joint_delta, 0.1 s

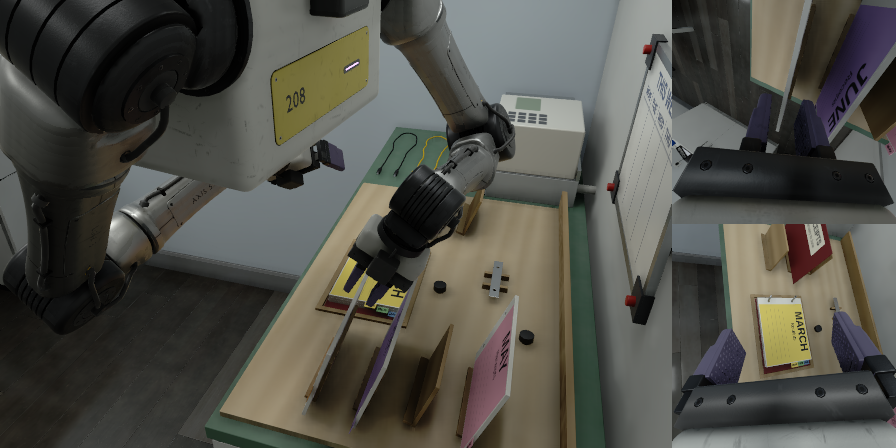R joints -34 -3 -89 105 -39 -47 150, -92 275 285, 20 81 -55, 88 10 47, 94. L joints 22 35 -84 135 54 -95 13, 96 82 218, -47 -8 -88, 87 13 -47, 28. Torso joints 616. Base. Camera 364 -507 721, -40 75 -52, 89 46 -2

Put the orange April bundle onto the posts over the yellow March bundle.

R500500500500501501500500 L501414465472416455551500 B500500500
